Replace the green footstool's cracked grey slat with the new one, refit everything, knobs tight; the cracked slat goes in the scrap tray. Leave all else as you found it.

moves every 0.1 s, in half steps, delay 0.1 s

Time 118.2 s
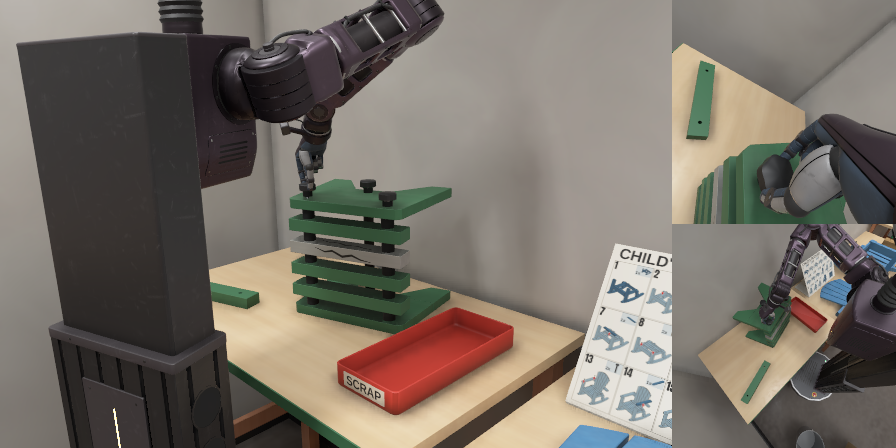C515 R481560566503600493460507592018t513518605i513560605m506537555r492534549l482533544e533477514

R497498502502440499500e475470510
R497498502504452499500
R497498499502456499500e556582483
R499500498498456501500m500501499r499501499l500501499
R499500498498450501500e541590486
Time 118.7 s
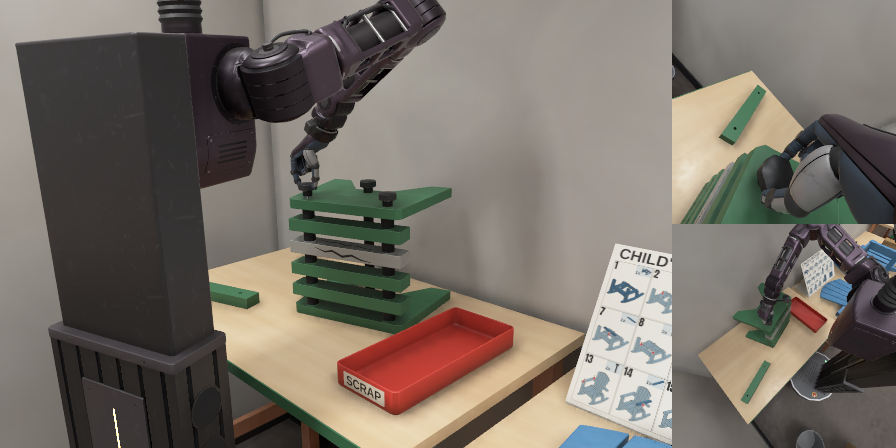C515 R481560566506600496422507562018t512518605i513560605m506537553r492535547l482534543e534477513

R497500499500442500500
R496500498502438499500
R496500498502436499500
R497500499500434500500
R497500499500434500500e477522530
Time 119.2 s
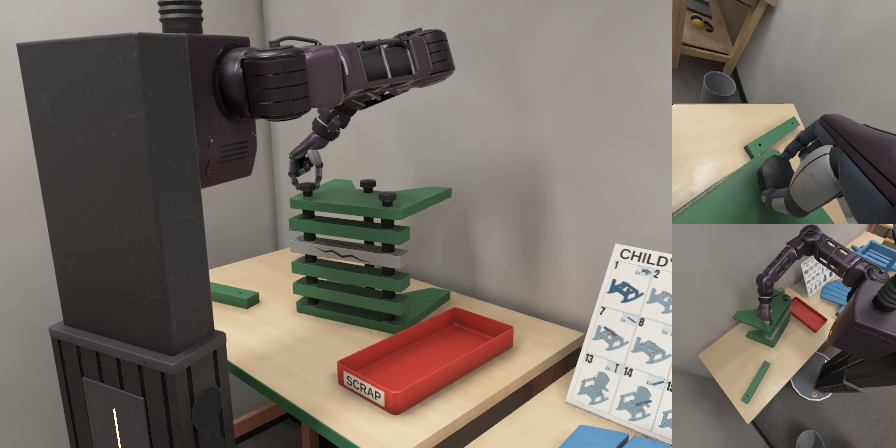C515 R481560566507600499402507516018t512518605i513560605m506538552r491536547l482535542e539495513

R497500499500436500500
R497498499502436499500e471508532
R497498499502436499500e466502536
R496500498502434499500e460484537
R496500498499436498500e454474539
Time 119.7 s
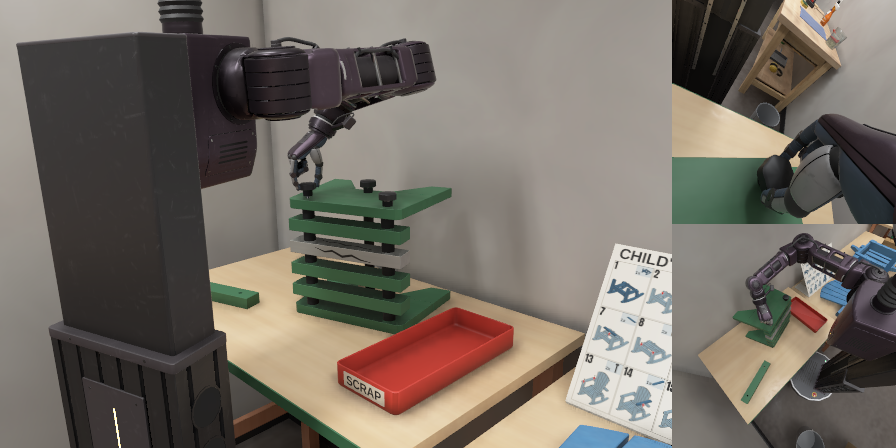C515 R481560566506600503408506460018t512518605i513560605m506538552r491536547l482535542e532499521

R497498499499436498500e452468536
R497500499500450500500e462476526
R497500499502474499500
hold
hold
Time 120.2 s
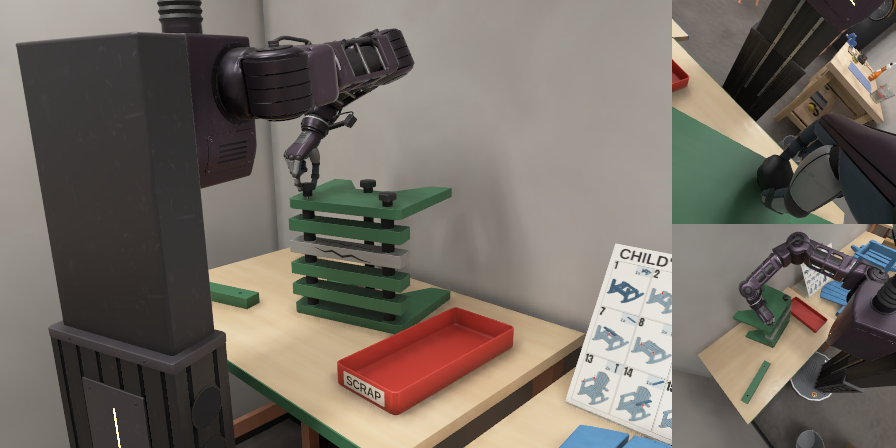C515 R481560566505600505431507428018t512518605i513560605m506538552r491536547l482535542e523494528

R499500498500500500500t502514497r500501500
hold
hold
R497498499500498500500
R499496498500480500500e477478513
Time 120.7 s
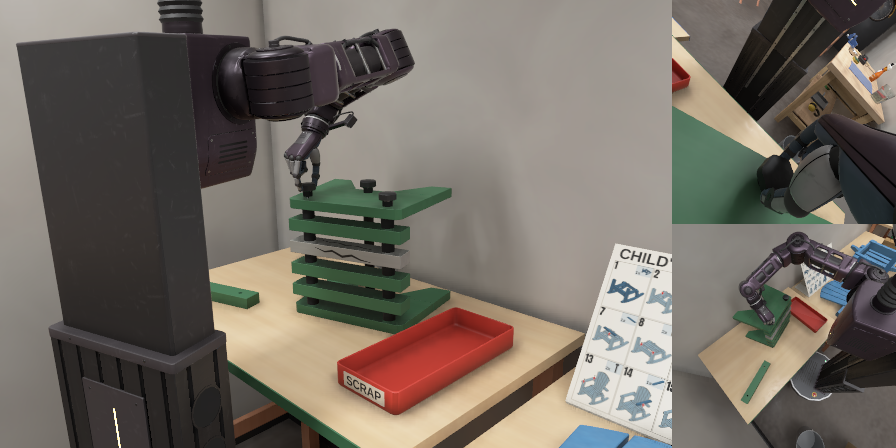C515 R481560566505600505431507428018t513518605i513560605m506538552r491536547l482535542e523494528

R499496498500460500500e451452524
R497494499502450499500e436440527
R497494499502452499500e431442523
R499492498500452500500e427448521
R499494498499456498500e431458516
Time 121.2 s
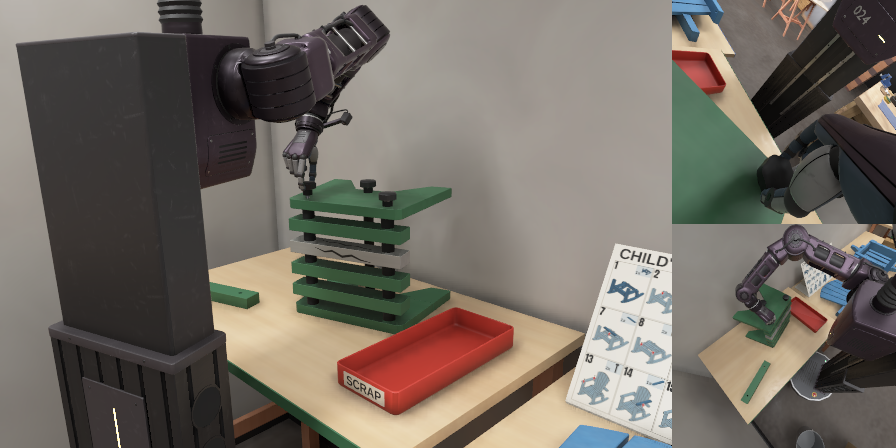C515 R482559566502600507460507409018t513518605i513560605m506538552r491536547l482535542e512484533

R499496498499470498500
R497498499500488500500e481490504
hold
hold
hold
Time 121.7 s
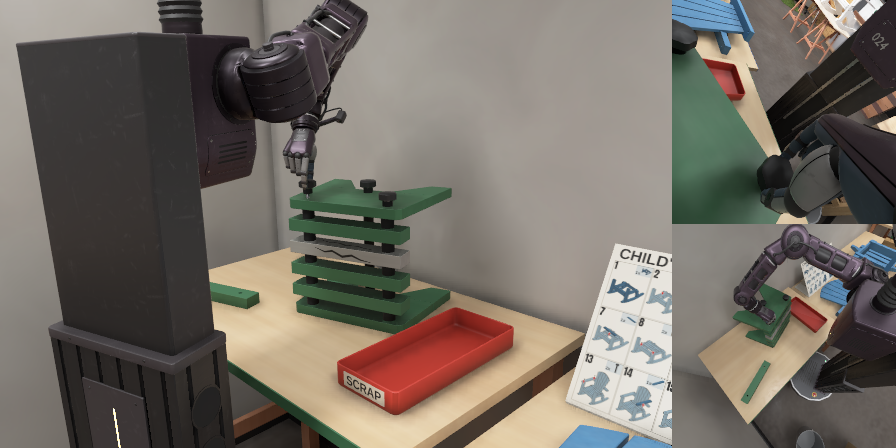C515 R482558566501600507477507403018t513518605i513560605m506538552r491536547l482535542e502478535

R488468486500532500500e535486480
R479438473500566500500e574476459
R484420460500594500500e606470431
R495418455500608500500e619476412
R511424453500616500500e624486392
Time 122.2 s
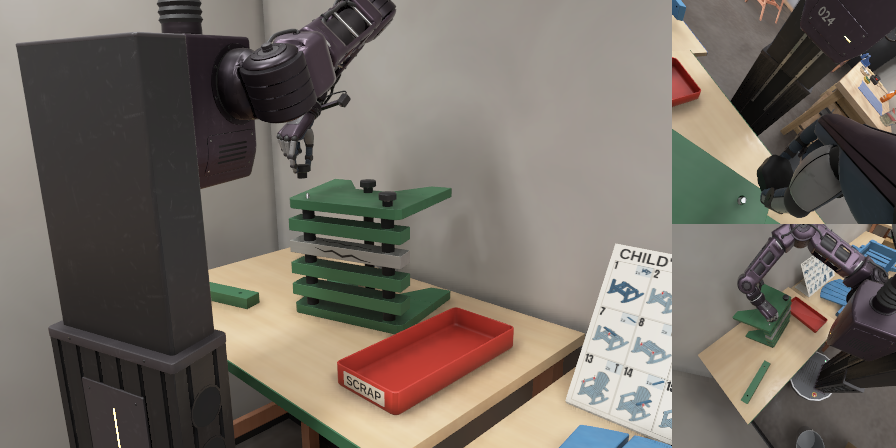C515 R479547561505600506434507425018t513518605i513560605m506538552r491536547l482535542e514474528

R524430454500618500500e617496380
R538440457501618502500e601498369
R550448460501616502500e579492365
R560460463500618500500e555480365
R565472467498618501500e532474373
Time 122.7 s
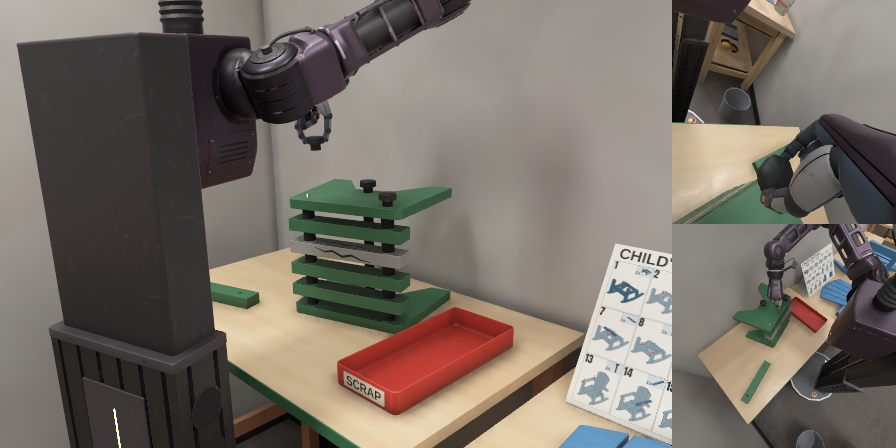C515 R489531550508600500402507517018t513518605i513560605m506538552r491536547l482535542e541471498

R566488476498618501500e523486389
R563502483498616501500e520508413
R557520495500614500500e512510448
R547532504499610498500e512518479
R527550515499606498500t503514497e514536524
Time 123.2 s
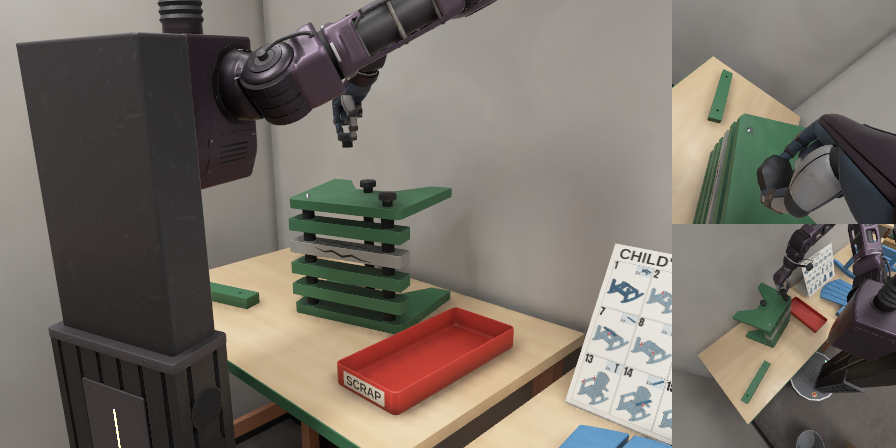C515 R505531545503600494462507592018t513518605i513560605m506538552r491536547l482535542e547469473

R514568527499606498500e511552568
R496580537499602498500e495544608
R479588544499592498500e474538635
R465584544501576497500e458530639
R462572536501558497500e445512621
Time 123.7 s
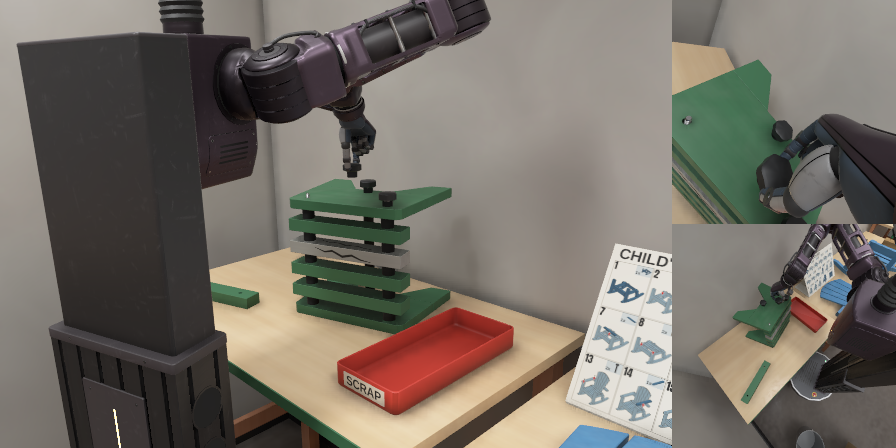C515 R506550552497600492544509589019t514518605i513560605m506538552r491536547l482535542e547478491

R471554525502538499500e447496588
R484540511502520499500t500514497e463496552
R492526503500510500500
R496512501
hold
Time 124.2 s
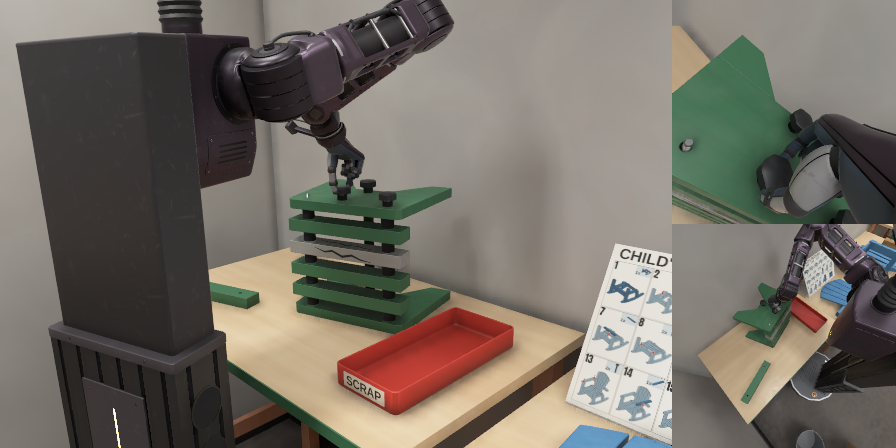C515 R501561557496600493565508576018t514518605i513560605m506538552r491536547l482535542e537480511

hold
Rt500507499i500493499
Rt501500500i500499500
Rt500498500i500502500
Rt500496500i500504500
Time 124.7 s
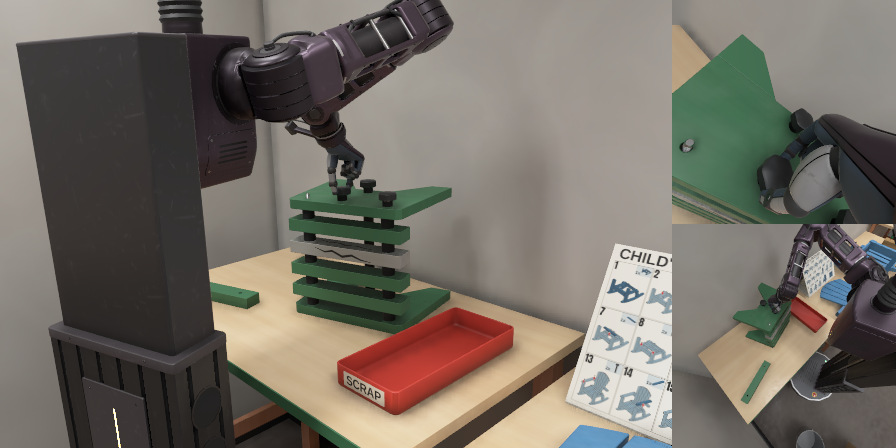C515 R501561557496600493565508576020t514517605i512561606m506538552r491536547l482535542e537480511

Rt500490500i501510500m500499502r500500501l500499501
Rt499490500i500510500m500499505r500497503l500498504
R497498499t499494500i500507500r500499504l500499503
Ri500502500m500500505r500498504l501498503
Rm500500505r500499505l501499504
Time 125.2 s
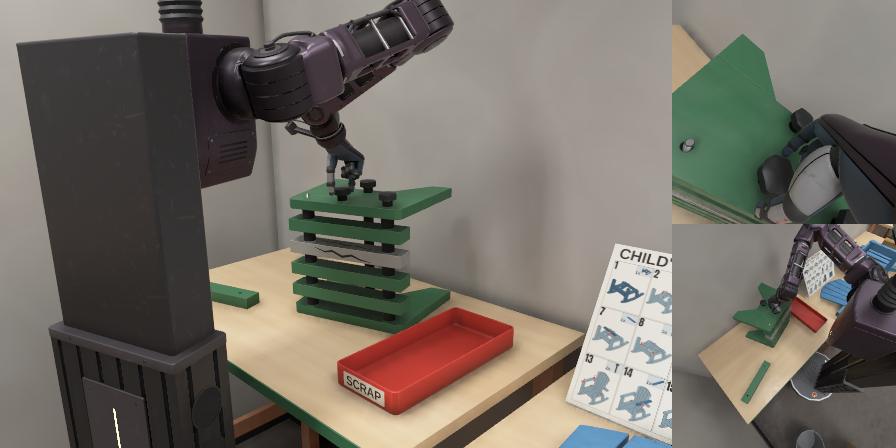C515 R501561557496600493565508576035t513507605i513572606m506537557r491535550l481534545e537480511

hold
Rm500500503r500501503
Rr500500502l500500501
R497494499r500500501l500500501
R497488499
R497480499
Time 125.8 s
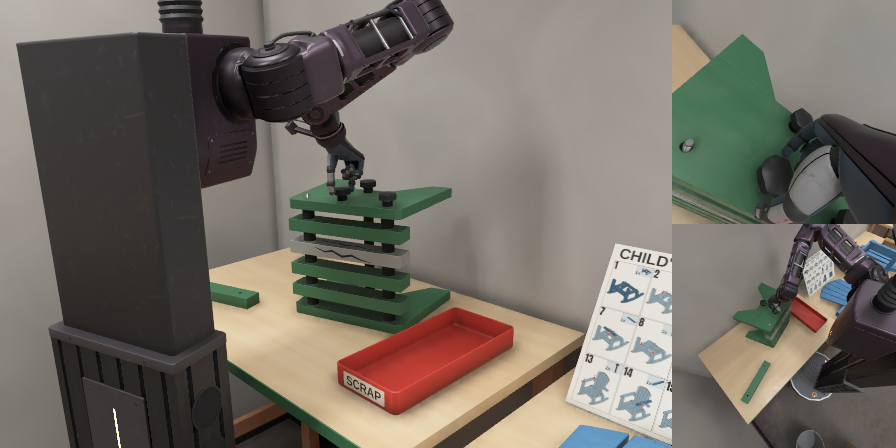C515 R501561557496600493565508576035t513507605i513572606m506537562r492534555l482532550e537480511

R497474499
R504468495500512500500e495468489
R519466485501534504500e489452484
R534472472498560508500e485446481
R547484463498582511500e494460480
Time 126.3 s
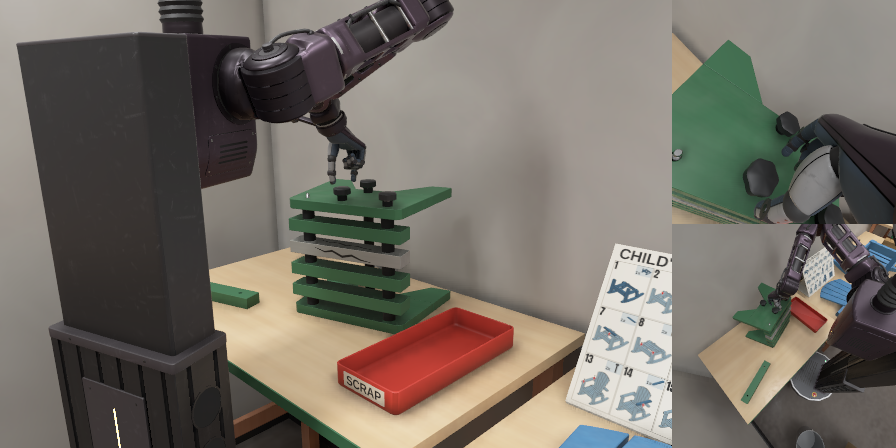C515 R503554556494600494572509569035t513507605i513572606m506537562r492534555l482532550e536473508

R555496457499596513500e495468482
R557500456499600513500e506482477
R556500454497600514500e514496471
R556500454497600514500e512490468
R548506460498588511500e511494473
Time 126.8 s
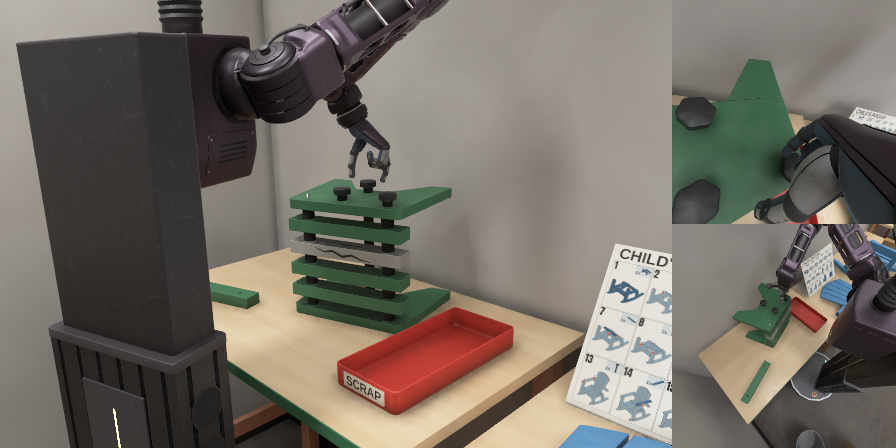C515 R516552546480598504598520496035t513507605i513572606m506537562r492534555l482532550e536467502

R533516470498564508500e513508484
R519520482498540504500
R507512493498518501500
hold
hold
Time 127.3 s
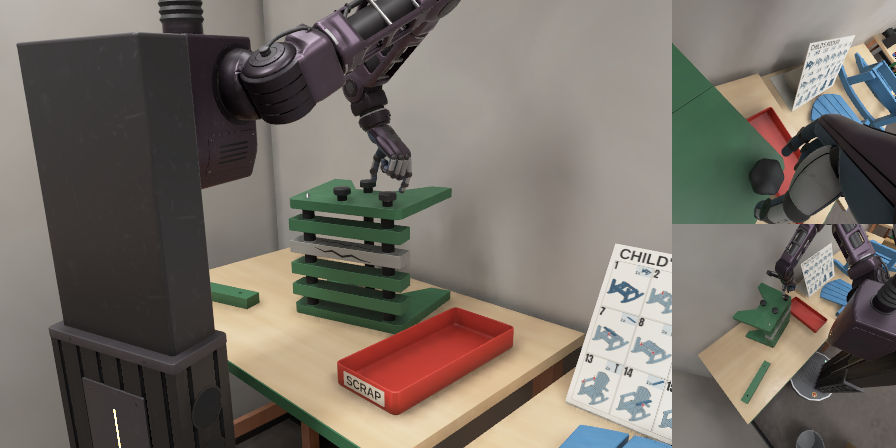C515 R524555539478597514582526449035t513507605i513572606m506537562r492534555l482532550e539468498

R497500499500498500500
R497500499
R497506499t500510500i500489500
R496516501
R496524501t500510500i500489500
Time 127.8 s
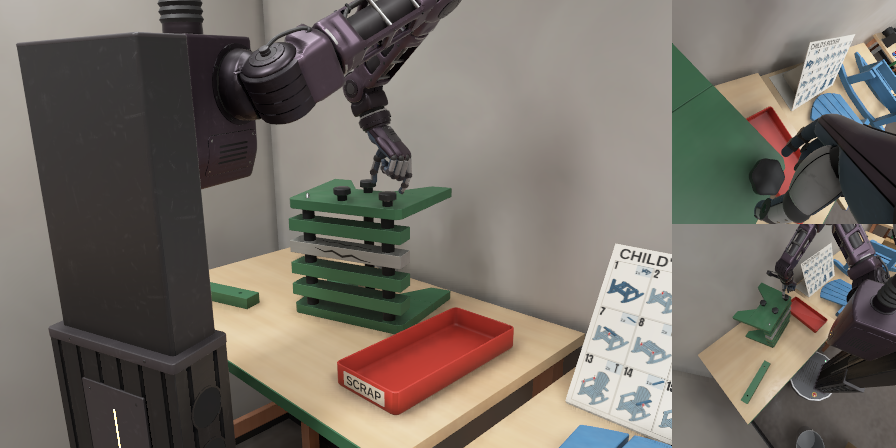C515 R524556539478597514582526449032t513509605i513569606m506537562r492534555l482532550e539468498

R498526501t500502500i500496500
R497518499t500502499i500494499
R496508501500498500500t500506498i501490497m500500497r500500498l501501498
R496502501500494500500t501512497i502487496
R496502501500492500500i502488497r500500497
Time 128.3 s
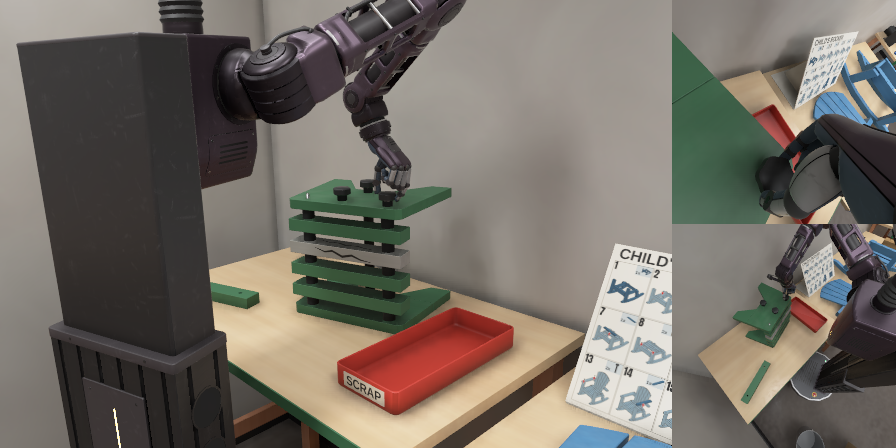C515 R524561539478597513582526449020t513516604i513560605m506537562r492534555l482533549e540471500

R497500502500468500500t501513497i502486497m500500497l500500498
R498500504500424500500r500500498
R499500506500390500500t500512498m500500497r500500498l500500498e528514459
R496500505500380500500m500500497r500500498l500500498e542534442
R495502506501378502500e551556426
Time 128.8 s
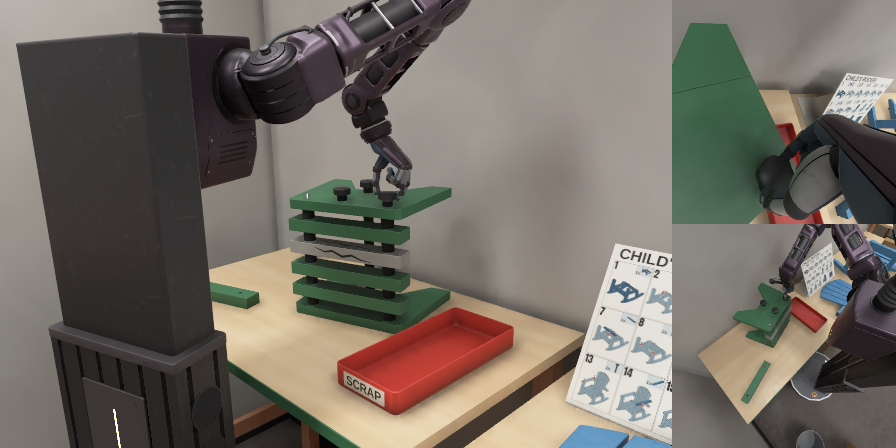C515 R524561540474597501596526492019t514517604i513560605m506537557r492534551l482533546e542471496

R495500506501376502500m500500498r500500498l500501498e549568420
R493500505501376502500e544574416
R492500503500376500500m500501498r500501498e534572423
R491500501502378499500
R491502501500376500500
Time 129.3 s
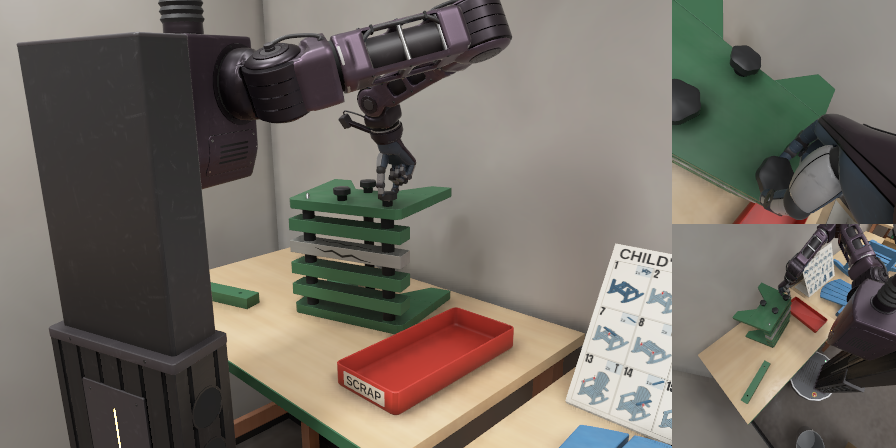C515 R524561540486596478553526581019t513517604i513560605m506537554r492534549l482534544e553487478

R492502498501376502500
R492500498501376502500
R492500496500378500500
R492500496500376500500t500513497r500501499l500501499
R494500495500374500500e497512531
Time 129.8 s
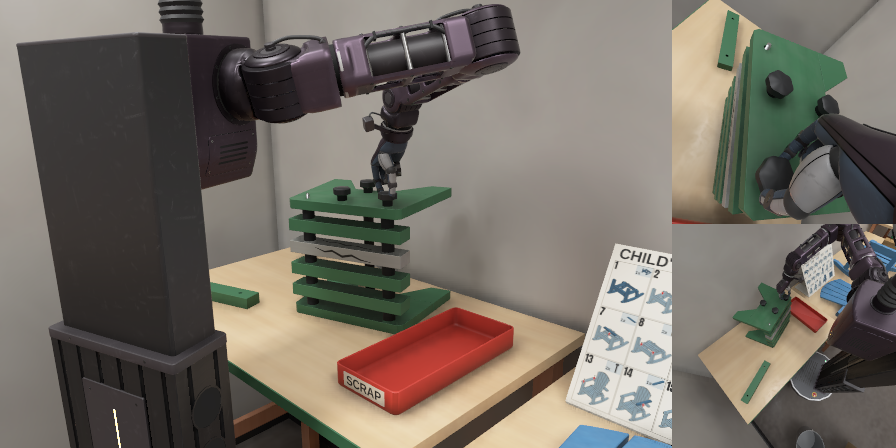C515 R524561540513597477455526585020t513517604i513560605m506538553r492534548l482534544e554490473

R495500493500376500500e496510537
R497500495500376500500e495512542
R498502494500376500500e491504550
R498502494500376500500
R499500496499376498500e481476557
